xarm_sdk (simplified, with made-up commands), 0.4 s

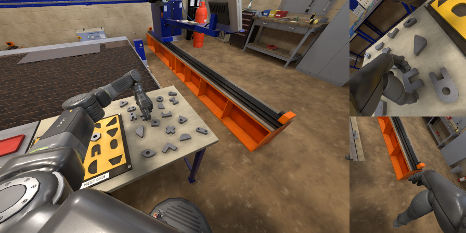R 333 -400 1062, 0 0 -100, 100 0 0, 96, tips 15 -12 123, 21 106 124, 4 106 125, -13 107 122, -28 104 102. L 486 375 880, 0 0 -100, 59 81 0, 61, tips 15 -9 124, 24 -85 126, 6 -85 125, -10 -40 66, -21 -39 60. Base. Head 20 45. Camera 84 28 1391, 64 24 -73, 34 -94 -1
right.set_servo_cartesian([332.7, -400.0, 1061.9, -179.8, -0.1, 90.0])
right.set_gripper_position(850)
right.move_thumb(15.0, -12.1, 123.1)
right.move_index(21.1, 105.7, 124.2)
right.move_middle(4.0, 106.3, 125.3)
right.move_ring(-12.5, 106.7, 121.6)
right.move_little(-28.1, 104.4, 102.2)
left.set_servo_cartesian([486.1, 375.2, 879.6, -179.8, 0.0, 143.7])
left.set_gripper_position(541)
left.move_thumb(15.2, -8.5, 124.4)
left.move_index(23.8, -84.5, 125.6)
left.move_middle(6.3, -84.7, 125.5)
left.move_ring(-10.3, -39.8, 65.9)
left.move_little(-21.1, -38.9, 59.6)
base.move(0.0, 0.0, 0.0)
head.move(20.1, 44.9)

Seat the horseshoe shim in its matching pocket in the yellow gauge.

right.set_servo_cartesian([332.6, -400.0, 1062.0, -179.8, -0.1, 90.0])
right.move_thumb(14.9, -12.0, 123.1)
left.set_servo_cartesian([485.1, 376.5, 879.6, -179.8, 0.0, 143.7])
left.set_gripper_position(540)
left.move_thumb(15.3, -8.3, 124.4)
left.move_index(23.8, -84.7, 125.6)
left.move_middle(6.3, -84.9, 125.5)
left.move_ring(-10.4, -39.8, 65.8)
left.move_little(-21.5, -38.8, 59.7)
base.move(-0.1, 0.1, 0.0)
